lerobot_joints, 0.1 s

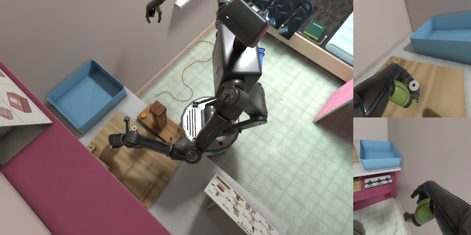R joints 27 94 -29 106 104 -48 15, 439 -399 206, -3 35 -94, 100 3 -2, 27, tips 15 18 125, 15 76 125, 6 44 74, -10 40 66, -21 39 60. L joints 45 43 -41 74 54 -51 33, 626 297 47, 6 -33 -94, -99 -17 -1, 19, tips 15 -23 124, 15 -70 125, 6 -44 74, -10 -40 66, -22 -39 60. Torso joints 405. Base. Camera 304 646 1261, -1 -36 -93, -100 0 1
{"right_j1.pos": 26.9, "right_j2.pos": 93.6, "right_j3.pos": -28.9, "right_j4.pos": 106.1, "right_j5.pos": 103.8, "right_j6.pos": -48.1, "right_j7.pos": 15.1, "right_grip.pos": 28, "right_thumb_x.pos": 15.0, "right_thumb_y.pos": 17.9, "right_thumb_z.pos": 124.6, "right_index_x.pos": 15.3, "right_index_y.pos": 76.0, "right_index_z.pos": 125.4, "right_middle_x.pos": 5.8, "right_middle_y.pos": 43.7, "right_middle_z.pos": 73.7, "right_ring_x.pos": -9.9, "right_ring_y.pos": 40.4, "right_ring_z.pos": 66.2, "right_little_x.pos": -21.5, "right_little_y.pos": 38.8, "right_little_z.pos": 59.8, "left_j1.pos": 44.7, "left_j2.pos": 42.7, "left_j3.pos": -41.4, "left_j4.pos": 73.7, "left_j5.pos": 54.5, "left_j6.pos": -51.3, "left_j7.pos": 33.0, "left_grip.pos": 20, "left_thumb_x.pos": 15.4, "left_thumb_y.pos": -22.7, "left_thumb_z.pos": 124.2, "left_index_x.pos": 15.4, "left_index_y.pos": -70.5, "left_index_z.pos": 125.5, "left_middle_x.pos": 6.5, "left_middle_y.pos": -43.8, "left_middle_z.pos": 74.4, "left_ring_x.pos": -9.7, "left_ring_y.pos": -40.2, "left_ring_z.pos": 66.3, "left_little_x.pos": -21.6, "left_little_y.pos": -39.4, "left_little_z.pos": 59.9, "t1.pos": 404.9, "forward.pos": 0.0, "left.pos": 0.0, "turn_left.pos": 0.0}

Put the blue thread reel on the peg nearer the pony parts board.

{"right_j1.pos": 26.9, "right_j2.pos": 93.6, "right_j3.pos": -28.9, "right_j4.pos": 106.1, "right_j5.pos": 103.8, "right_j6.pos": -48.1, "right_j7.pos": 15.1, "right_grip.pos": 28, "right_thumb_x.pos": 15.1, "right_thumb_y.pos": 17.2, "right_thumb_z.pos": 124.6, "right_index_x.pos": 15.2, "right_index_y.pos": 76.0, "right_index_z.pos": 125.3, "right_middle_x.pos": 5.8, "right_middle_y.pos": 43.8, "right_middle_z.pos": 74.0, "right_ring_x.pos": -10.0, "right_ring_y.pos": 40.4, "right_ring_z.pos": 65.4, "right_little_x.pos": -21.0, "right_little_y.pos": 39.3, "right_little_z.pos": 59.5, "left_j1.pos": 44.7, "left_j2.pos": 42.7, "left_j3.pos": -41.4, "left_j4.pos": 73.7, "left_j5.pos": 54.4, "left_j6.pos": -51.3, "left_j7.pos": 33.0, "left_grip.pos": 14, "left_thumb_x.pos": 15.4, "left_thumb_y.pos": -26.9, "left_thumb_z.pos": 124.2, "left_index_x.pos": 15.4, "left_index_y.pos": -64.6, "left_index_z.pos": 125.5, "left_middle_x.pos": 6.5, "left_middle_y.pos": -43.9, "left_middle_z.pos": 74.5, "left_ring_x.pos": -10.1, "left_ring_y.pos": -40.1, "left_ring_z.pos": 66.1, "left_little_x.pos": -21.3, "left_little_y.pos": -39.5, "left_little_z.pos": 59.1, "t1.pos": 404.9, "forward.pos": 0.1, "left.pos": 0.0, "turn_left.pos": 0.0}
